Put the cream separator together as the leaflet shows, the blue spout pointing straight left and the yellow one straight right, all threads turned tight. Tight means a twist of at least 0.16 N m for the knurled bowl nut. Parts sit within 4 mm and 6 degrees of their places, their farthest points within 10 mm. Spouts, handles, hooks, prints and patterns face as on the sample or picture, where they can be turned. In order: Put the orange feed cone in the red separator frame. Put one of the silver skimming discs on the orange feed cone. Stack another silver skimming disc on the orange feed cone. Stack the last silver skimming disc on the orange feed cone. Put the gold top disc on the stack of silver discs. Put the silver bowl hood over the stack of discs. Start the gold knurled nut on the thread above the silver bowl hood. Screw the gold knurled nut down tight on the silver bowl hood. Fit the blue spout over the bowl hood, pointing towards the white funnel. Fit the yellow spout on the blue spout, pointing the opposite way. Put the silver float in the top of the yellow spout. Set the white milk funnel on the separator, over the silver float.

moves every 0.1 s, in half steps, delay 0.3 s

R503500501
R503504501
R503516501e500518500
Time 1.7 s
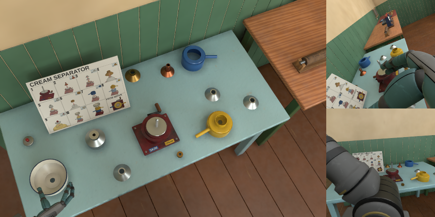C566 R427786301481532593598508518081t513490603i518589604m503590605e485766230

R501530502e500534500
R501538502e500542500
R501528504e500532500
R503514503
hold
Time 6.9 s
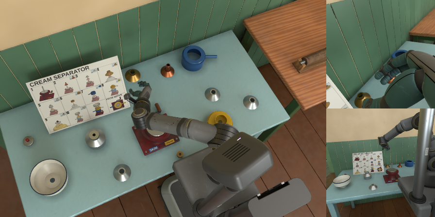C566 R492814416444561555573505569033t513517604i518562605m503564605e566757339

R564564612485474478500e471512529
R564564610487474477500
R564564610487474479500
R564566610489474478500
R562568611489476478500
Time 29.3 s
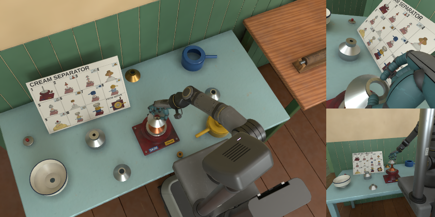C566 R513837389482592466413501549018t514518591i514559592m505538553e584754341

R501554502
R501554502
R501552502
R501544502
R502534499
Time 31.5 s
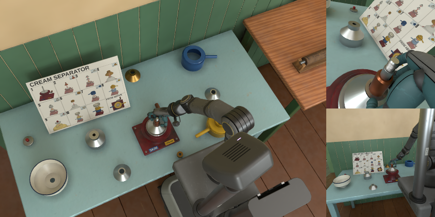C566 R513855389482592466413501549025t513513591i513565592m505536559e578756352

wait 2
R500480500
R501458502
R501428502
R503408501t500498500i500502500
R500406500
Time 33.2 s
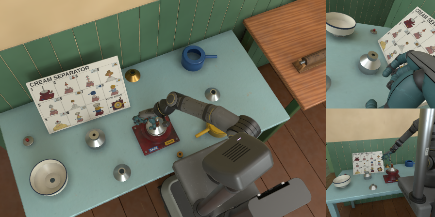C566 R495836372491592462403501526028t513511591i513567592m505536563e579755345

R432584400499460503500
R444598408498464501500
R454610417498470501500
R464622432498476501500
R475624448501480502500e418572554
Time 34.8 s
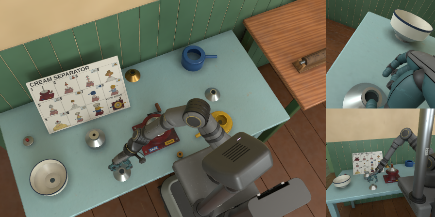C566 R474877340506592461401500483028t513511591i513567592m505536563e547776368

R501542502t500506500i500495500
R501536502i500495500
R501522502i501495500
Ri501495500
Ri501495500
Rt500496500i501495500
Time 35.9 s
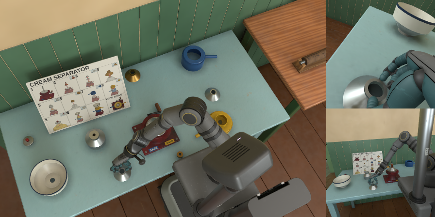C566 R474884340506592461401500483020t513514591i515555592m505536563e545781372

R501476502500502500500t500504499i501493498m500500497
R501450504t500502499i501495498
R506420509500504500500i501495498m500500497
R510394520500506500500
R518374534500512500500m500500498
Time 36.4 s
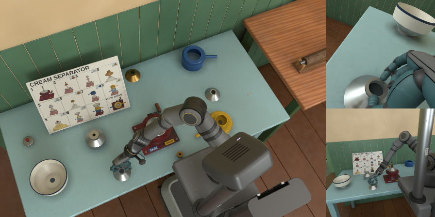C566 R474883340506592461401500484017t514517591i514558592m505537559e546779371

R526368548500518500500i501494498m500501498
R534368562499522498500t500503498i501493497
R543378575499528498500t500504498m500501498
R552388587497532499500t500505498i501492497m500500498
R562400596500536500500
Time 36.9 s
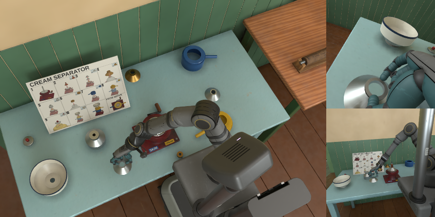C566 R477861346503592461400499491018t514517591i514558592m505537555e559763359

R573412602500538500500
R581424605500540500500
R590436606500542500500
R596450606500542500500
R602464603500542500500
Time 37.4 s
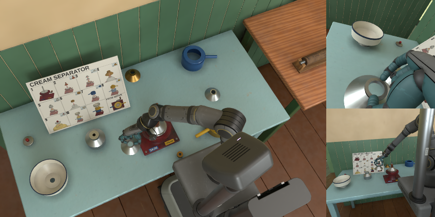C566 R488839364494592461401500515018t514517591i514558592m505537553e576755347

R598480594499538498500
R585494578499532498500
R561502555499524498500
R535504533
R515502516t499503498i501495498
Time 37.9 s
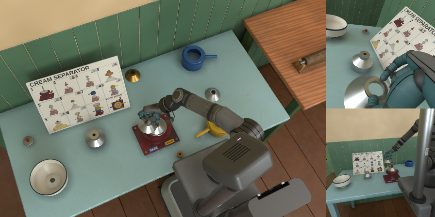C566 R508831386482592464410500544018t514517591i514558592m505537553e585754339

Rt499501499i501496499
Rm500500501
Rm500500502
R500502500
R504518499499500503500
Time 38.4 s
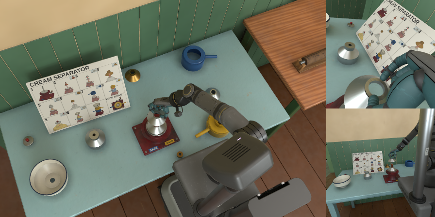C566 R512831390480592465413500550018t513517591i514558592m505537553e586754338

R506536498495500504500
R506550500
R503556501
R503560501
R501562502
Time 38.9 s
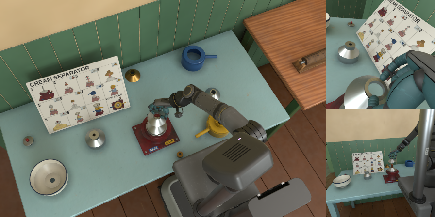C566 R513835389479591464413500550018t513517591i515558592m505537555e585754341

R501562502
R501560502
R503552501
R503540501
R503524501
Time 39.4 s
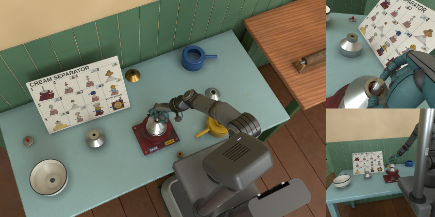C566 R513847389479591463413500550018t513517591i515558592m505537555e580755348

R500512500
hold
hold
hold
Ri500497499m500500501
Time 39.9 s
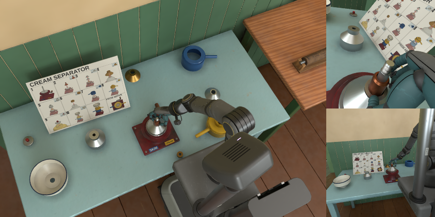C566 R513854389479591463413500550018t513517591i515558592m505537555e578756352

Rt500501500i500499500
Rt500499500i500501500m500500499
Rt500498500m500500499
Rt500497500i500502500
Rt500495500i499507500m500499503
Rt500497499i499507499m500500505
Rt500499499m500500505
Rm500500504
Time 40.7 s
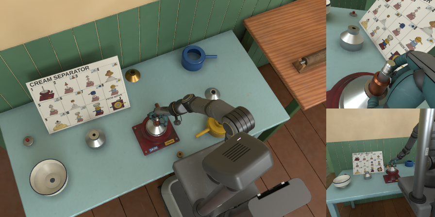C566 R513854389479591464413500550022t513514591i514561592m505537556e578756352

hold
Rm500500502
Ri500499500
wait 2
R501480502
R501458502
R501428502
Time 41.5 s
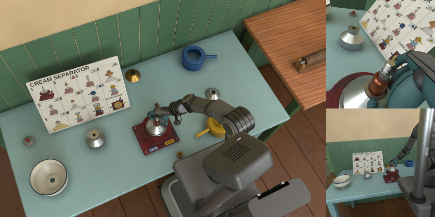C566 R513854389479591464413500550025t513513590i513565591m505537562e578756352

R503412501t500498500i499503500
R503414503
R506428510500502500500i500502500
R518458529500508500500
R532482554500514500500
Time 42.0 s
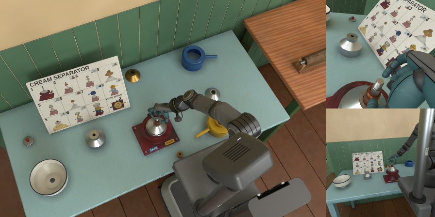C566 R513841389479591464413499550028t513512590i513567591m505537562e583754343

R550506581500522500500
R566522599500526500500
R576534609499532498500
R585542610499534498500
R590546606501534497500
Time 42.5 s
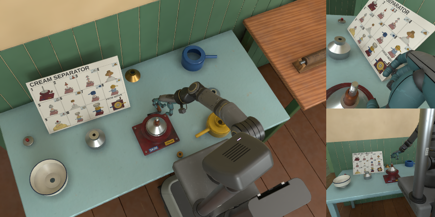C566 R521838403474591467420499560028t513511590i513568591m505537562e584754344

R595550602502534499500
R597552597502536499500
R601554591502536499500
R605556583501536497500
R609558577501536497500
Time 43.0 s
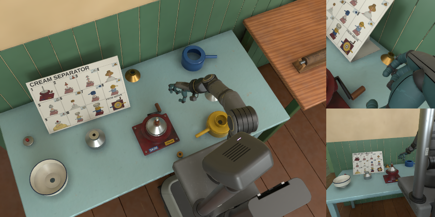C566 R537846422468591473435500576028t513511590i513568591m505537562e582756356

R612560569501538497500
R614562564502538499500
R617566556502536499500
R619568549501536497500
R618570541501534497500
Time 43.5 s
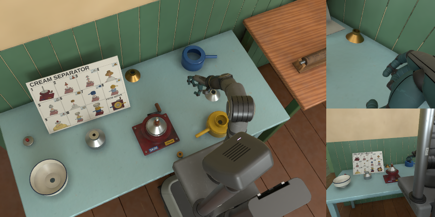C566 R559858438463591482456500590028t513511590i513568591m505537562e583761369

R613572534501534497500e522544560
R594568525501528497500
R571558517501520497500
R542538509500512500500
R521520504500506500500
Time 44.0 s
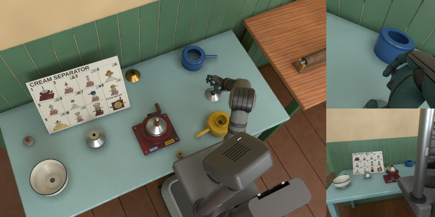C566 R582872446461592491479500598028t513511590i513568591m505537562e588769382

hold
hold
hold
hold
hold
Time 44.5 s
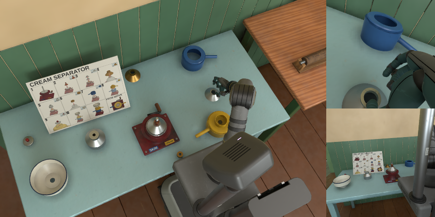C566 R587877448461592493484500599028t513511590i513568591m505537562e590773385

hold
R497500499
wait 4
R502518499
R503536501t500502500i500497500
R503544501t500505500i500495500
R501538502t501505500
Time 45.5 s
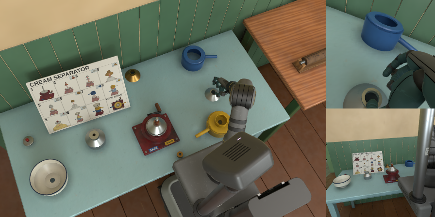C566 R587878447461592494484500599028t513511590i513568591m505537562e590773385

R500524500i501495500
Rt501502500i501495500
Ri500495500
Rt500501500i500495500
Rt500503500i500495500
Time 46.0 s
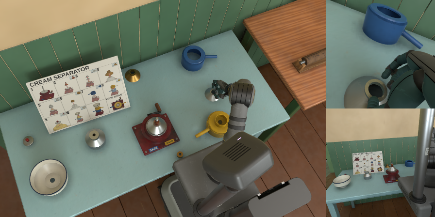C566 R587885447461592493484500599020t514516590i514561591m505537562e591777389

Rt499501500i500499500
Rt500503499i501497499m500500499
Rt500506498i501495497m500500497
R500494500i501494497
R498482501m500500497
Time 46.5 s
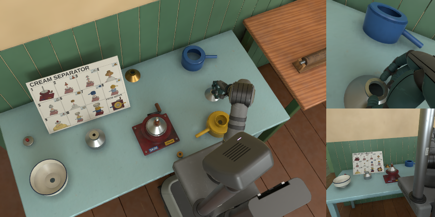C566 R587884447461592494484500599018t514517591i514558592m505537562e591777389

R491460499500498500500m500500497
R480438497500496500500t500503498i501495498
R463418493500490500500t500501499i500497499m500500497
R444404488500484500500
R423400481500478500500
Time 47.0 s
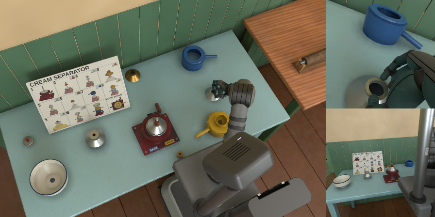C566 R586880447461592493483500599017t514518591i514559592m505537557e590774386

R410402474500474500500t500502499i501496499
R401408469500470500500
R396416462500468500500t500503498i501495498m500501499
R393422455500468500500i501494498m500501498
R393428448500466500500t500504498i501493497
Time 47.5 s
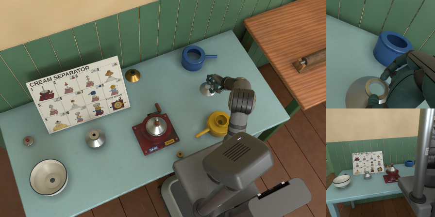C566 R573862444462592489471500596017t514518591i514559592m505537555e585763372

R394432441500466500500
R396438434498464501500m500500499
R397442427498466501500
R400446422498464501500
R403450414498464501500
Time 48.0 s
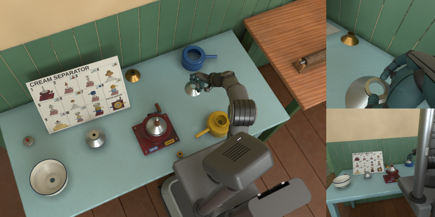C566 R552847433466592481450500586018t514518591i514559592m505538553e583757358

R407454408500464500500
R410458405500466500500
R414464399500466500500
R418470397498466501500
R423476393498468501500
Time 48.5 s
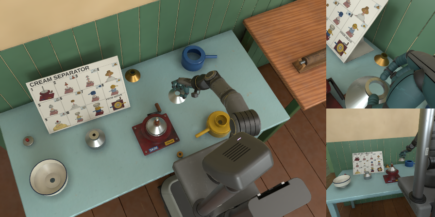C566 R532837416472592473430500571018t514518591i514559592m505538553e584754347

R434484401498470501500
R447494416499476503500
R465500439499482503500
R480502467
R492502486500496500500t499502499i500495498
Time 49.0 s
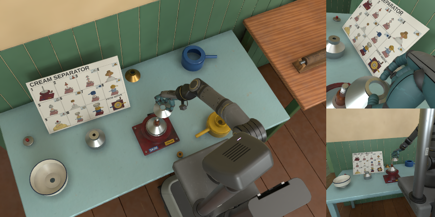C566 R516831395479592467416500554018t514518591i514559592m505538553e586754339

Rt499501499i500497499m500500501
Rm500499502
R501498502
R501500502498500501500m500500502
R501506504493500505500
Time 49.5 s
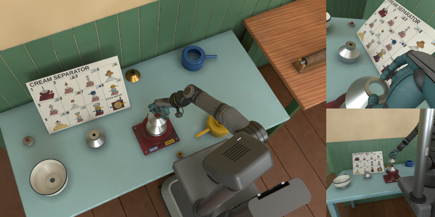C566 R513832389480592466413500549018t514518591i514559592m505538553e587754338

R501516504489500509500
R504532505487500510500
R504548505489500509500
R503558503
R501562502
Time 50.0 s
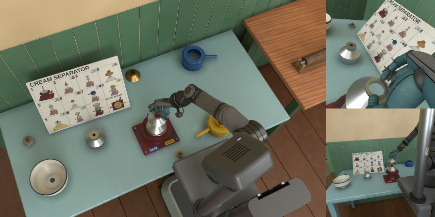C566 R513833389478590462413499549018t514518591i514559592m505537556e585754341

R501562502
R501560502
R501554502
R503542501
R503526501
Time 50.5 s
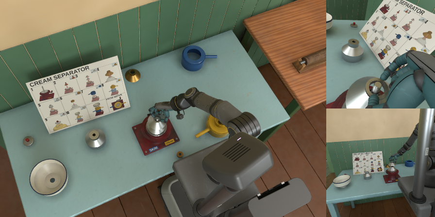C566 R513846389475588459413499549018t514518591i514559592m505538556e580755349

hold
hold
hold
R500500500
hold
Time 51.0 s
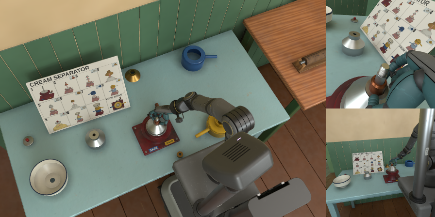C566 R513852389475588459413498549018t514518591i514559592m505538556e578756352

Ri500498499
Rt501500500i500499500
Rt500499500i500501500
Rt500498500i500502500
Rt499497500i499504500
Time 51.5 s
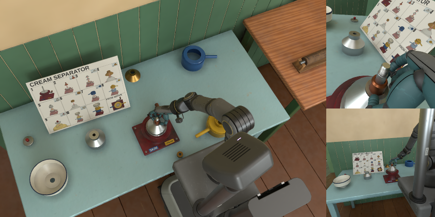C566 R513852389475588459413498549018t514518591i514559592m505538556e578756352

Rt499496500i499506500m500499503
Rm500499504
Rm500500505
Rm500500504
hold
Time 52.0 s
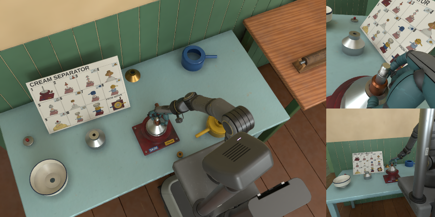C566 R513852389475588459413498549024t513514591i513564592m505537557e578756352

hold
hold
R501480502
R501458502
R501430502
R501416502t500498500i500502500
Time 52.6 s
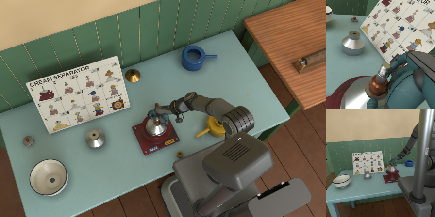C566 R513850389475588459413499549025t513513591i513566592m505537562e578756352

R499418507500502500500
R495432515500504500500
R486444540500512500500
R476454568502520499500
R465462596501528497500
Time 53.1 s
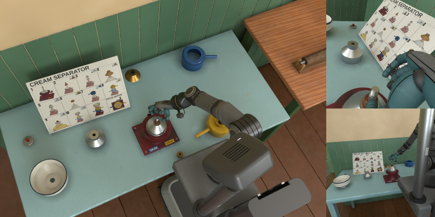C566 R513836390475588459414498550028t513511591i513567592m505537562e584754343

R458468614503532497500
R453476625503534497500
R453484629504536499500
R453494629504538499500
R453502629504538499500
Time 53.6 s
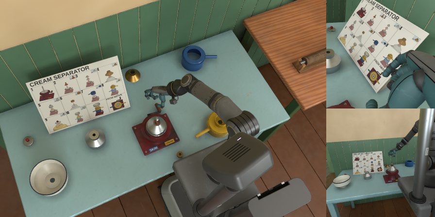C566 R506829408470589465423499564028t513511591i513567592m505537562e580755350

R451512630503538497500
R450522628503538497500
R452534627503538497500
R452544623503536497500
R456558617503534497500
